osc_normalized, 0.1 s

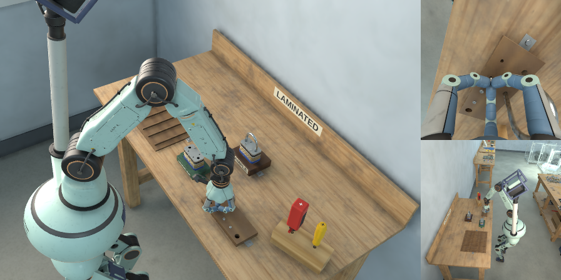R 374 -148 25, 0 0 -100, 97 23 0, 3, tips 0 -10 132, 8 5 131, -8 5 131. Base. Camera -16 -995 1317, 26 65 -71, 94 -33 5

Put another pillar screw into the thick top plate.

[-0.001, 0.009, 0.053, 0.000, 0.000, 0.000, 1.00, 0.000, 0.000, 0.000, 0.000, 0.000, 0.000, 0.000, 0.000, 0.000, 0.000, 0.000, 0.000]
